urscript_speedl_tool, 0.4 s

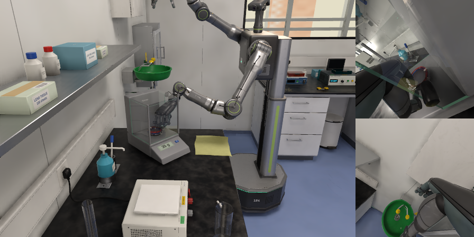R -96 -6 1963, 0 100 0, -100 0 6, 114, tips 18 -13 147, 25 124 148, 5 125 149, -15 125 145, -33 123 122. L -96 645 1407, -3 99 -15, 71 12 70, 8, tips 21 -38 128, 21 -74 130, 8 -52 87, -12 -47 76, -25 -46 69. Camera 761, 0 39 92, 100 1 0

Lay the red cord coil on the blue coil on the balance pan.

speedl(in_tool([0.000, 0.000, 0.000, 0.00, 0.00, 0.00]), a=5) # right
rq_move(0) # right
set_thumb([0.000, 0.000, 0.000]) # right
set_index([0.000, 0.000, 0.000]) # right
set_middle([0.000, 0.000, 0.000]) # right
set_ring([0.000, 0.000, 0.000]) # right
set_little([0.000, 0.000, 0.000]) # right
speedl(in_tool([-0.010, 0.066, -0.006, 0.18, -0.08, 0.22]), a=5) # left
rq_move(237) # left
set_thumb([0.000, 0.000, 0.000]) # left
set_index([0.000, 0.000, 0.000]) # left
set_middle([0.000, 0.000, 0.000]) # left
set_ring([0.000, 0.000, 0.000]) # left
set_little([-0.001, -0.004, 0.006]) # left
